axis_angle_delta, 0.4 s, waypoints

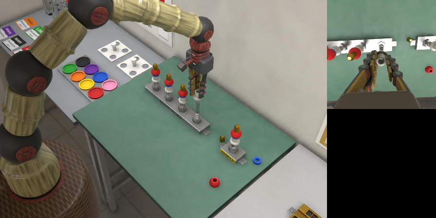R 672 -80 189, 0 0 -100, -1 -100 0, 20. Base. Camera -88 -809 1203, 43 53 -73, 76 -65 -3

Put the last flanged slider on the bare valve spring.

position: 0.0 -0.1 -1.3; gripper: 0.0
base: 0.0 0.0 0.0
